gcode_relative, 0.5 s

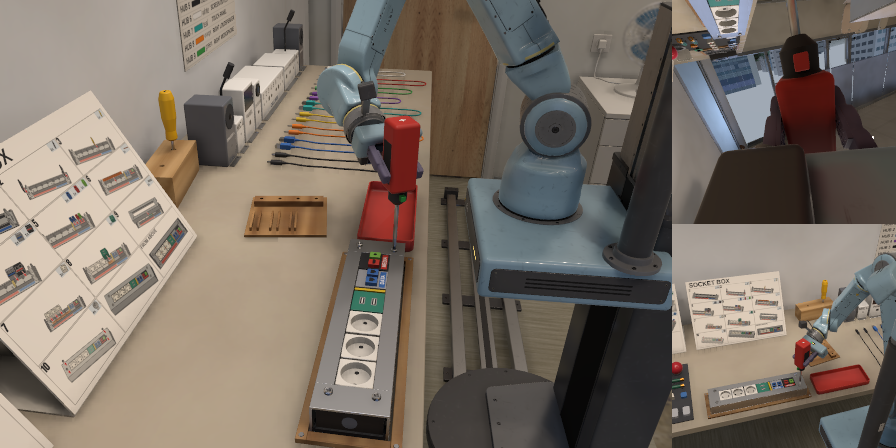R 346 253 1036, -40 82 -40, -90 -44 1, 41. Base. Camera 332 1052 1405, 10 -86 -50, -99 -12 1

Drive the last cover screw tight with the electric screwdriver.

G91 G1 X5.9 Y0.4 Z25.9 A0.1 B0.1 C3.9 S31.9
